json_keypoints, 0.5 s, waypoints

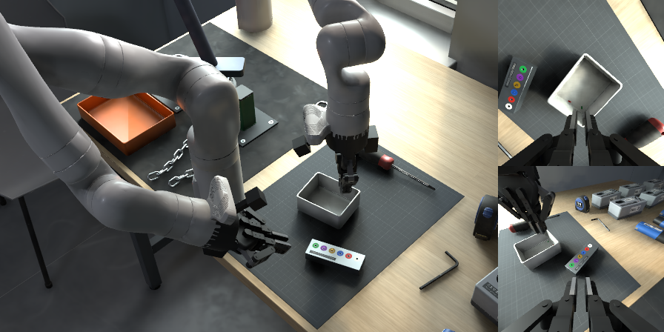R 184 -490 88, 73 27 -62, 32 -95 -3, 11. L 303 -330 80, 0 0 -100, -16 99 0, 11. Camera 286 -1185 981, -13 69 -71, 99 11 -8
{"right": {"points": [96.3, -522.8, 162.7, 179.4, -475.5, 88.6, 189.4, -504.8, 87.6]}, "left": {"points": [303.3, -330.2, 199.6, 301.0, -314.8, 79.7, 305.8, -345.0, 79.6]}}

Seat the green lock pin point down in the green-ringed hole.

{"right": {"points": [96.9, -522.5, 163.0, 179.9, -475.1, 88.8, 189.9, -504.4, 87.8]}, "left": {"points": [302.7, -330.1, 184.3, 300.1, -313.5, 64.3, 305.8, -346.6, 64.3]}}
